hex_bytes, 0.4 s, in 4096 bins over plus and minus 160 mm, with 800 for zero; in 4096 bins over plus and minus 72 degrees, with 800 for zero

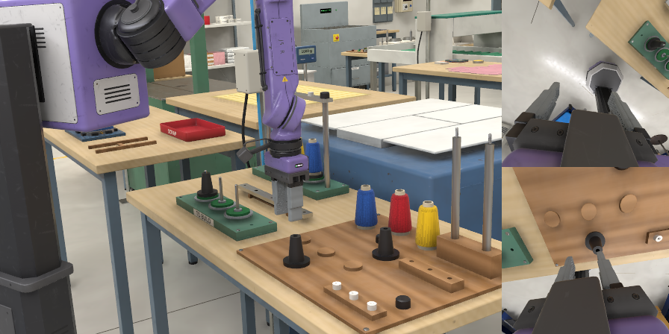R 51 429 1287, -1 100 0, 49 0 -87, 44. L -474 171 1760, 0 100 0, 81 0 -59, 94. Base. Camera 534, -1 25 97, 100 6 0

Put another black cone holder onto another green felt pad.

7FD865872800800800884800800800800800800000800800800
